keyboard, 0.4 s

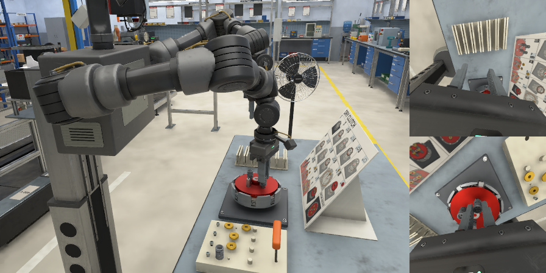R 172 453 825, 0 100 0, -57 0 -82, 20. L 203 353 1128, 0 100 0, 83 0 -56, 46. Base. Camera 575, -1 36 93, 100 2 0

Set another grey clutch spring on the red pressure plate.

R> f8 x20
